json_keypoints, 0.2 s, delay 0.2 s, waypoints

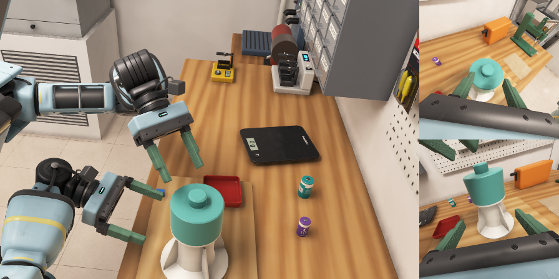R 546 55 125, 96 4 -26, 4 -100 0, 110. L 609 81 251, 59 -49 -65, -63 -77 1, 62. Base. Camera 753 -423 729, -15 78 -61, 97 23 5
{"right": {"points": [429.9, 51.0, 156.6, 543.3, 120.2, 125.2, 548.0, -9.7, 125.0]}, "left": {"points": [538.5, 139.5, 328.9, 582.7, 49.4, 251.4, 634.8, 112.7, 250.9]}, "base": [0.0, 0.0, 0.000]}

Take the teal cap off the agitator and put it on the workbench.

{"right": {"points": [437.5, 49.7, 153.6, 551.2, 118.3, 122.3, 555.3, -11.6, 122.1]}, "left": {"points": [542.2, 135.2, 323.5, 586.5, 45.5, 245.5, 638.6, 108.9, 245.3]}, "base": [-0.3, 0.4, 0.000]}
